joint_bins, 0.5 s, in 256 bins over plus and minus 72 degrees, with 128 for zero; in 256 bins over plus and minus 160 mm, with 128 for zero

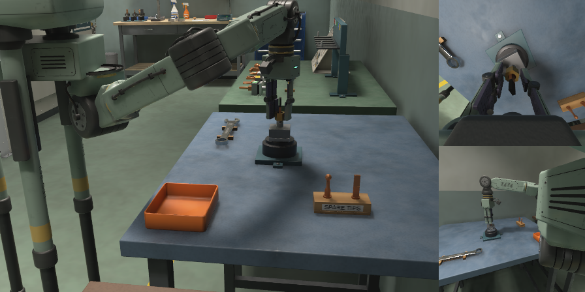R joints 43 113 -76 103 116 -97 11, 667 112 986, 0 0 -100, 81 -59 0, 33. Torso joints 603. Base. Camera 564 -1074 1292, -5 95 -32, 100 4 -2

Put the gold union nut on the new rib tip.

128 127 128 128 127 127 230 71 129 128 128 128
